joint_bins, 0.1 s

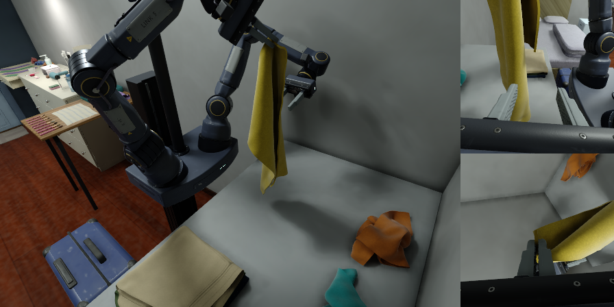R joints -3 15 56 64 -27 71 90, 446 16 1465, 53 58 -62, -41 -46 -79, 3. L joints 32 14 19 94 39 93 -113, 398 176 1223, -11 -92 -38, -99 12 0, 56. Torso joints 574. Base. Camera 798 -542 1600, -56 59 -58, 76 64 -8

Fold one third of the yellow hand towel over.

131 132 131 124 134 130 117 12 127 130 129 126 128 130 129 129 128 128 128 128
